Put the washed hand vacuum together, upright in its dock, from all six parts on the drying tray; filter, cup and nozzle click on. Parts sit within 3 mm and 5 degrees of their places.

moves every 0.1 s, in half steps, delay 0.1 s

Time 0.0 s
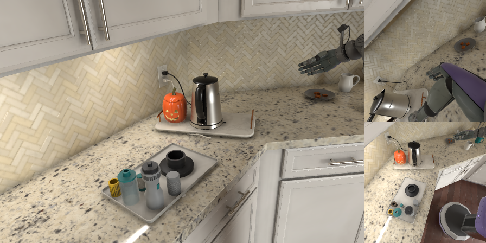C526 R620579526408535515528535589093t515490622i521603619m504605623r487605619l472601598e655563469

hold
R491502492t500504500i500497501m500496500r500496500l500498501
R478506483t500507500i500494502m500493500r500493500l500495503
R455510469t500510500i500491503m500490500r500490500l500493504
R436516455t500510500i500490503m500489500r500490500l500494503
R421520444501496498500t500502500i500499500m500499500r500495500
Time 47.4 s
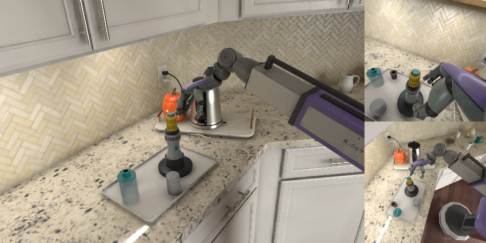C526 R502599466471589466423499563065t515506622i521586623m503586623r488585620l473584606e556564450

R531542461476512521500t500501500
R521548455476514521500r500501500
R510556450476514521500
R498562448477514523500
R484564449480512520500
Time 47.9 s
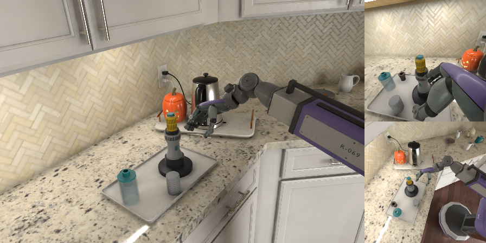C526 R508611455450573453431499573069t515506622i521589623m503589623r488589620l472589604e570582441

R474560453484508515500
R471548464491504508500
R473538473
R480526483
R489518488
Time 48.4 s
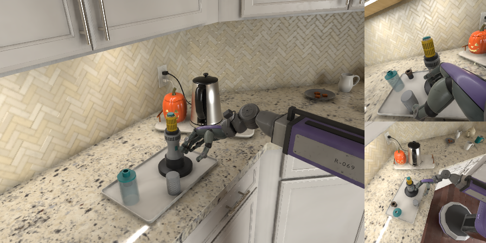C526 R501625444439560449436500577069t515506622i521589623m503589623r488589620l472589604e568598431

R495508493
hold
hold
hold
hold
R491508492t500502500i500497500m501497500r500498500l500497501
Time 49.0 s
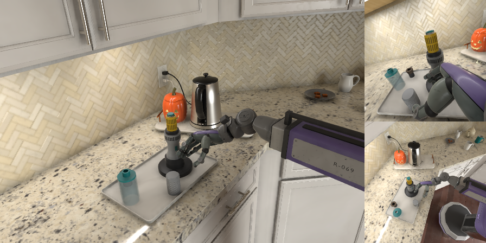C526 R499627443439561449436500577069t515506622i521589623m503589623r488589620l472589604e567600430

R479520482t500504500i500495500m501495500r500496500l500496501
R467530471500502503500
R462534467t500501500i500499500m500500499r500497500
R465532470t501510499i499494500m500497499
R473526476t500499500i500499500m500499500l500504499
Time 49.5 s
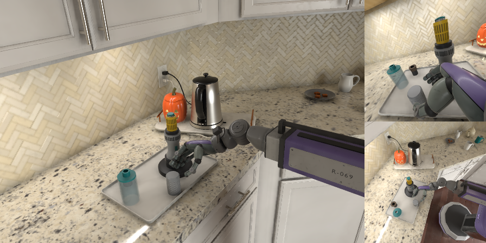C526 R492634437438560449437500577061t515509622i521585623m504585623r488585620l472585605e561605426

R480516483t500500501m500500501l500501500
R489512488m500500501l500499500
R495506493
Ri500501500
Rt500500499
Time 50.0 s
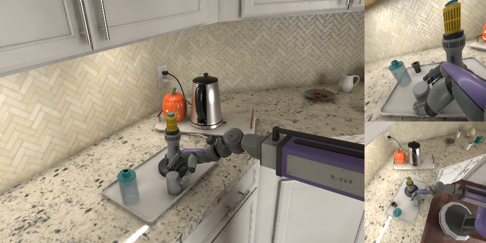C526 R487638433438560450437500577058t515511623i521583623m504584623r488585620l472585605e557609422

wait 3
Ri500497500m500498499r500499500l500506499
Rt500503500i500494500m500495499r500496500l500503500
Ri500494500m500495499r500496500
Rt500503500i500494500m500495500r500496500l500497501
Rt500503500i500495500m500496500r500495500l500496501
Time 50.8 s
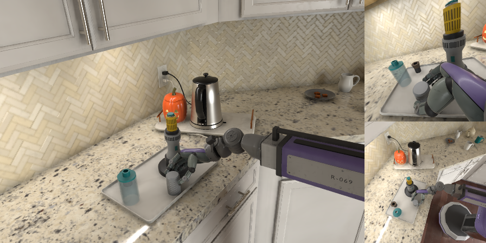C526 R487638433438560450437500577051t515513622i521578623m504579622r488581620l472588604e557609422

Ri500495500m500496500r500495500l500496501
Rt500503500i500496500m500496500r500495500
Rt500503500i500496500m500496500r500494500l500500501
Ri500496500m500496500r500494500
Rt499498500i500501500m500496500r500494500l500499500
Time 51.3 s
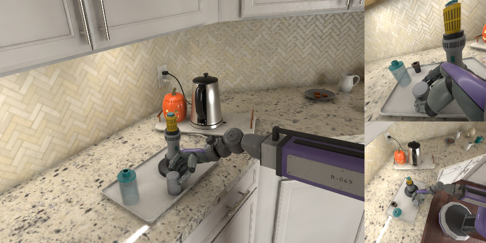C526 R487638433438560450437500577042t516516622i521573623m504573622r488573620l472585606e557609422

Rm500496500r500494500l500497501
Rt500504500i500497500m500501500l500494501
Rt501511499i499494500m500501500l500492502
Rt501514498i499492499m500500499l500490501
Rt501511498m500498499l500490501
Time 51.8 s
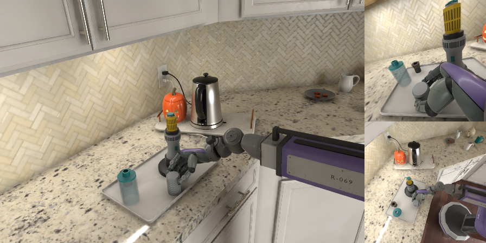C526 R487638433438560450437500577040t515517622i521572623m504572623r488567620l472577607e557609422

Rt501512498i500490498m500495499r500498500l500491500
Rt501511498
Ri500491499
Rt501512498m500497500
R503494500
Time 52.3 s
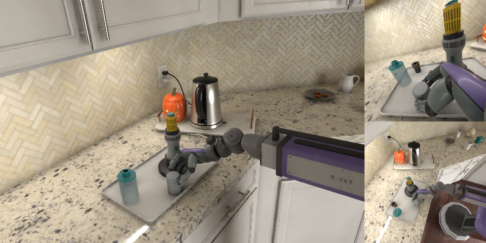C526 R487638433438560450437500577039t515517622i521571623m504571623r488565620l472567607e557609422

R503478500
R503458503
R503434508500504500500
R504414511500510500500
R503404508499522502500
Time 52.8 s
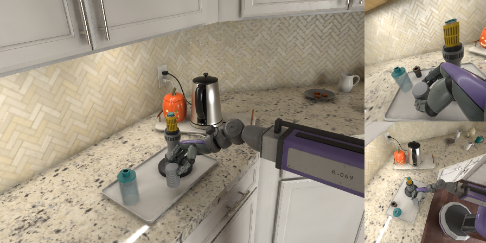C526 R488628434437560451438500579039t515517622i521571623m504571623r488565620l472567607e557603422

R503402505499532502500
R503400505499534502500
R502394510500532500500
R503394521500530500500
R502396534499526502500
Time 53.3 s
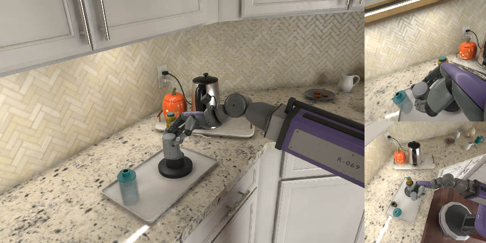C526 R488601438426560469462501592039t515517622i521571623m504571623r488565620l472567607e557582414

R503404548500524503500
R504414562502522501500
R503434572500518500500
R505452579499512502500
R505476573
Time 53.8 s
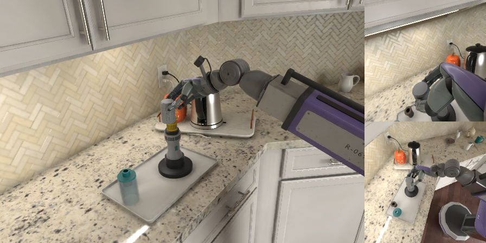C526 R488580453422560483480501598039t515517622i521571623m504571623r488565620l472567607e554562419

R505492561502504501500
R506502542
R504506525
R504504511
R503502503
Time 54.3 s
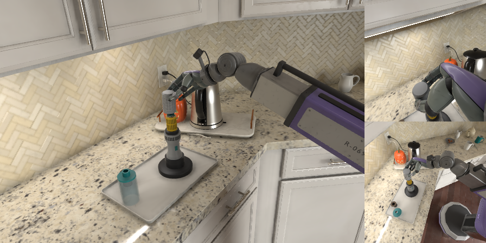C526 R488579465421560485482501598039t515517622i521571623m504571623r488565620l472567607e553560430

hold
R503498500
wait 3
R504506501500500497500
R504514501
R503516503
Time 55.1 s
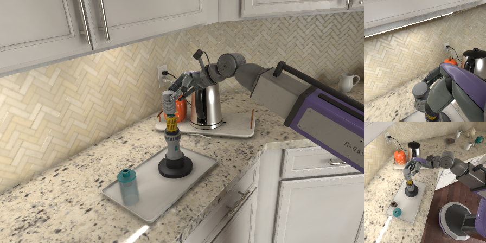C526 R488580466422560486482501598039t515517622i521571623m504571623r488565620l472567607e553561430

R502512501500498500500
R502508501500492500500
R503504503500484500500
R502504504500478500500
R502504504500474500500
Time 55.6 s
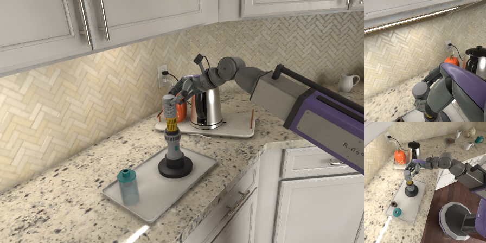C526 R488583466423561481477501597039t516517622i521571623m504571623r488565620l472567607e553563433

R502504504500476500500
R503504503500480500500
R503502503500488500500
hold
hold
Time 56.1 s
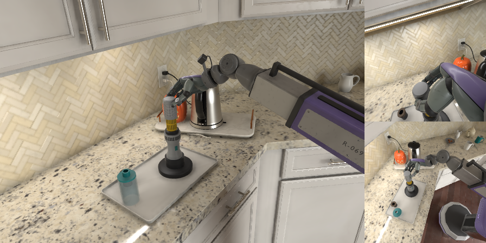C526 R488585466428561467459501591039t516517622i521571623m504571623r488565620l472567607e554564441

hold
hold
R501512498
R501526498
R503534500
R504534498
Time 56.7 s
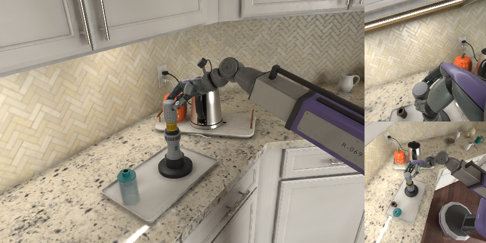C526 R488589466428561467459501591039t516517622i521571623m504571623r488565620l472567607e554567441

R504532498
R503528500
R503522500
R503510500
R503502500
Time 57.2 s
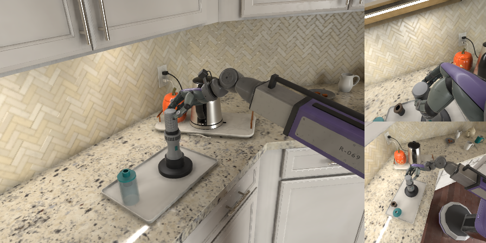C526 R488596466428561467459501591039t516517622i521571623m504571623r488565620l472567607e555574440

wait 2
R504500501t500506499i500496499m500499499
Rt499500500i499500500m499500500
Rt500499500i500501500m500501500r500501500l500501500
R504498501
Rt500499500i500501500m501501500r500502500l500502500
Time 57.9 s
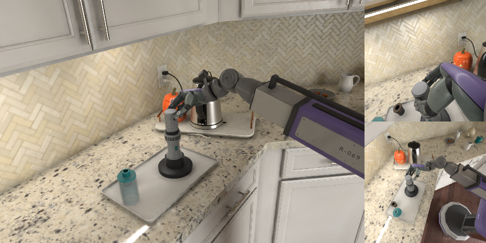C526 R488597466428561467459501591042t516516622i521573623m504572623r488565620l472567607e555574441

R507494501t500499500i500501500m500502500r500502500l500502500
R515484495t500495500i500505500m500505500r500506500l500506500
R527472487t500494500i500510500m500510500r500511500l501509500
R538454469t499492500i500511500m500511500r500515500l500517498
R544442450499502502500t499491500i500511500m500512500r500518500l500516496
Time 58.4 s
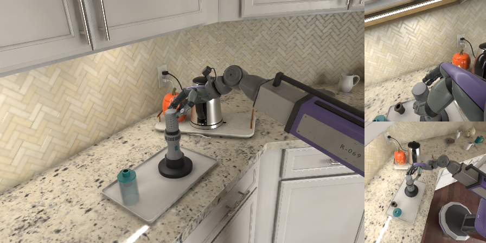C526 R492593465428561467459501591054t516511622i521580623m504580623r488574620l472576607e557572439

R537444434499504502500t499490500i500510499m500511500r500516500
R523462425500506503500t500490500i500510498m500511500r500514499l500509497
R502488422500506503500l500507497
R482514426499506502500t500498499
R465542434499506502500t500501500
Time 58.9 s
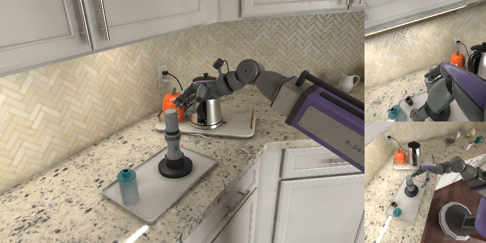C526 R498584448426560471463500593082t515498622i521594622m504595623r488595619l472593603e564565422

R452564442499506504500
R447576454499506504500t500501500
R445580462499506502500
R446582471500506500500
R446582477
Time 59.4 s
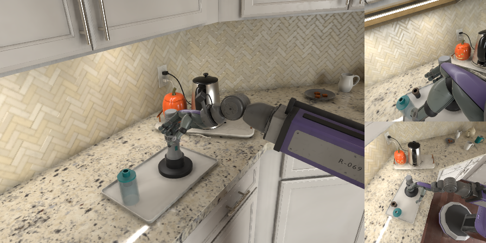C526 R483602434423558475469500595082t515499622i521595621m504596623r488596619l472595602e555579408

R449582482499504502500
R452576487
R463562491
R470550492
R478534494
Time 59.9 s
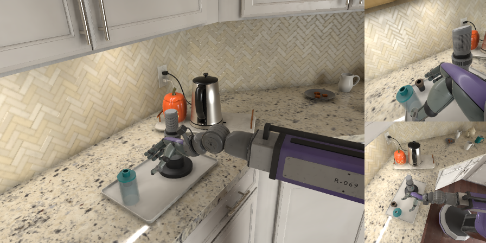C526 R470622430422558476471501596082t515499622i521595621m504596623r488596619l472595602e543596404

R487520497
R494508498
hold
hold
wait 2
R489508498502500501500t500503500i500497501m500497500r500495500l500497501
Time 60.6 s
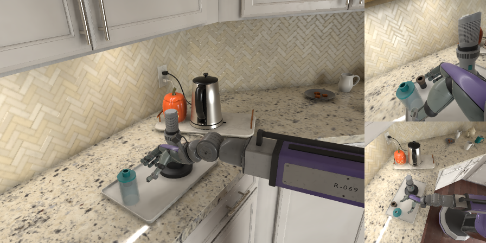C526 R467626429422558476471501596082t515499622i521595621m504596623r488596619l472595602e539600404

R474520493t500505500i500495501m500496500
R458530487t500503500i500499500m500501500l500497501
R454532486500502500500t500512500i500495501m500498500
R458530487t499500500i500499500m500499500l500504498
R464526490t500499500m500497500l500500501
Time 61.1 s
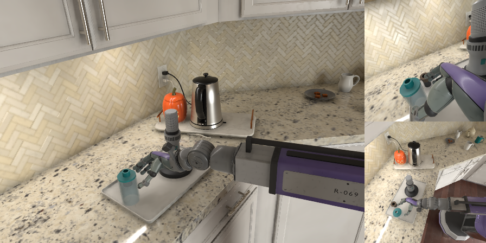C526 R460631427422558477471500596075t515503622i521592622m504594623r488592619l472592603e531605402

R475516492
R484510494
R494504498
hold
hold
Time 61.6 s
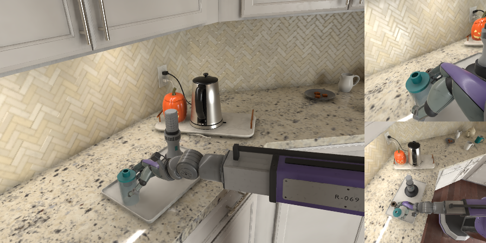C526 R453637425422558477472500596072t515504622i521591622m504591623r488591619l472592603e525609401

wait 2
Rt500503500i500491501m500497500r500495500l500497501
Rt500504500i500490501m500496500r500494500l500496501
Rt500504500m500496500r500494500
Rt500503500i500496500m500495500r500494500l500499500
Rt500503500i500497500m500495500r500494500l500502500
Rt500503500m500495500r500494500
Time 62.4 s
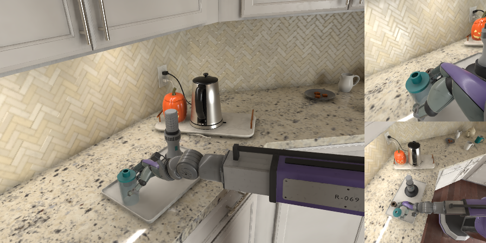C526 R452637425422558477472500596062t515508622i521582623m504587623r488585619l472588604e525609401

Rt500504500i500501500m500495500r500495500l500506498
Rt500499500m500494500r500495500
Rm500494500r500496500
Rt500505500m500499500r500499500l499500500
Rt501518498i499494500m500498499l500499500
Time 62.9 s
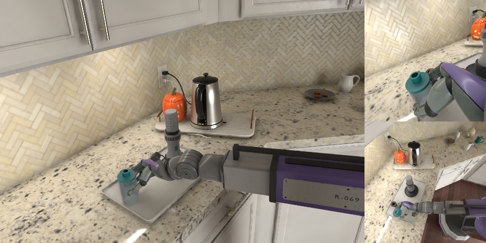C526 R452637425422558477472500596057t515509622i521582623m504579623r488576619l472594602e525609401

Rt501528494i499488499m500495498
Rt501528494i499486499m500491498l500502499
Ri500484499m500489498r500499500l500504498
Rr500498500l500504498
Rl500504498
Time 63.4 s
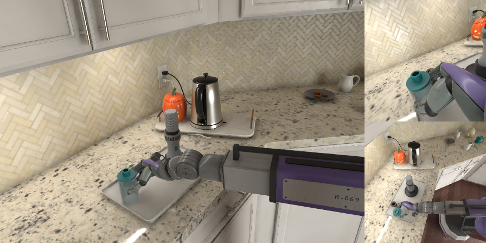C526 R453637425422558477472500596052t516514622i521581623m504581623r488577619l472595602e525609401

Rt501527493l500504498
R503488503r500497500
R503472503
R511448509
R521424521
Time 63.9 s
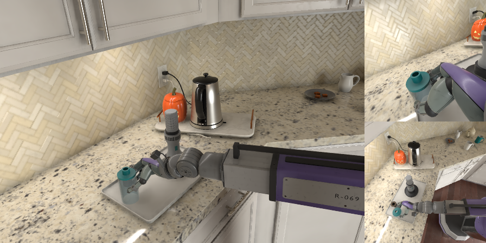C526 R453635425422558477472500596052t516514622i521581623m504580623r488575619l472600599e525607401

R532410531502502501500
R538406539502504501500
R541404538502506501500
R536400532500508500500
R532398528503510500500
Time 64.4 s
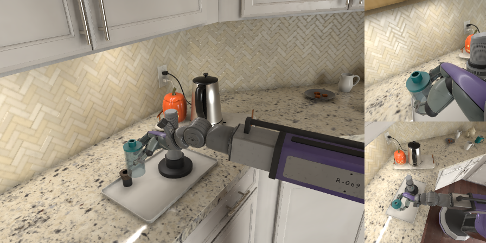C526 R460613433421558480475499597052t516514622i521581623m504580623r488575619l472600599e532589406

R529396525503512500500
R533400529502512501500
R538404536502510501500
R546414548502510501500
R553428557502508501500
